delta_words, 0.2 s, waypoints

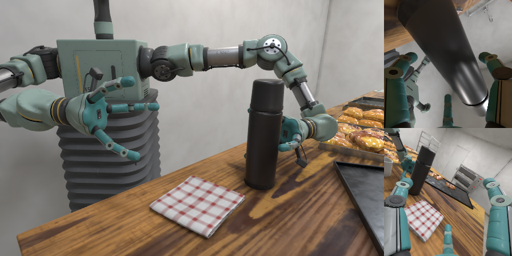R -106 119 466, 98 0 -20, -20 0 -98, 142, tips 0 -82 147, 71 41 147, -71 41 147. L 177 207 578, -88 -1 -47, 47 0 -88, 130, tips 0 73 147, 63 -37 147, -63 -37 147. Camera 322, 0 30 95, 100 0 0

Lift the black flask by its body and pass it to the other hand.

R right 0t500500500i500500500 L left 10 down 1 near 5 tipaway 0 close 16t500492500i491506500m509505500
